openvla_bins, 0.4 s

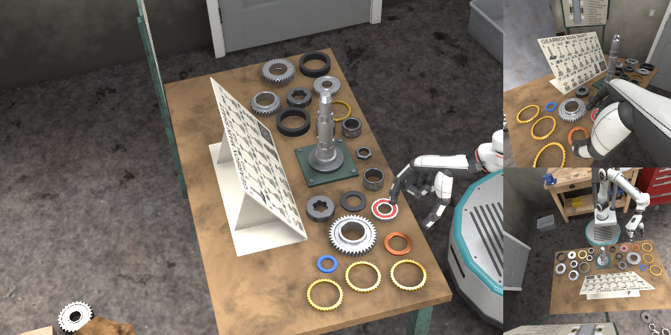R 397 105 1711, -36 85 39, -67 -52 53, 55, tips 22 14 177, 21 118 178, 9 62 103, -14 57 90, -31 56 81. Camera 1510, -9 -66 -75

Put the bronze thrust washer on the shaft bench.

141 97 109 128 128 128 104 128 128 128 128 128 128 128 128 129 128 128 129 129 128 130
